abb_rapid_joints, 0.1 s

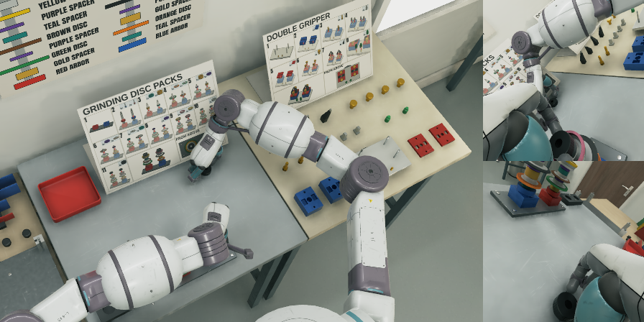R joints 123 40 -85 75 123 -83 -77, 811 -169 3, 0 1 -100, -34 94 1, 28, tips 24 24 133, 24 92 135, 8 54 92. L joints 148 37 -91 131 78 -71 66, 560 -55 152, 0 1 -100, -82 57 1, 17, tips 26 -32 133, 26 -82 135, 9 -56 79. Torso joints 280. Base. Camera 86 334 1676, 36 -33 -87, -50 -86 11
T_ROB_R: MoveAbsJ [123.1,40.3,-85.0,75.1,123.1,-82.8,-76.9], vmax, fine, tool0;
T_ROB_R: g_MoveTo 28.2;
T_ROB_R: Set_thumb [24.1,24.2,133.0];
T_ROB_R: Set_index [24.5,91.7,135.4];
T_ROB_R: Set_middle [8.4,53.9,92.4];
T_ROB_L: MoveAbsJ [148.2,36.6,-90.6,131.2,78.3,-71.0,65.8], vmax, fine, tool0;
T_ROB_L: g_MoveTo 16.9;
T_ROB_L: Set_thumb [25.9,-32.1,133.3];
T_ROB_L: Set_index [25.7,-82.5,134.8];
T_ROB_L: Set_middle [8.8,-56.2,78.9];
Set_torso [279.8];
Set_base [0.0,0.0,0.0];

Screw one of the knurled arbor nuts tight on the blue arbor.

T_ROB_R: MoveAbsJ [123.0,40.3,-85.0,75.1,123.1,-82.8,-77.0], vmax, fine, tool0;
T_ROB_R: g_MoveTo 28.0;
T_ROB_R: Set_middle [8.4,54.1,92.0];
T_ROB_L: MoveAbsJ [144.1,39.8,-88.3,128.1,86.9,-61.7,39.2], vmax, fine, tool0;
T_ROB_L: g_MoveTo 2.0;
T_ROB_L: Set_thumb [27.3,-49.1,127.0];
T_ROB_L: Set_index [28.6,-64.9,127.7];
Set_base [0.0,0.1,0.0];
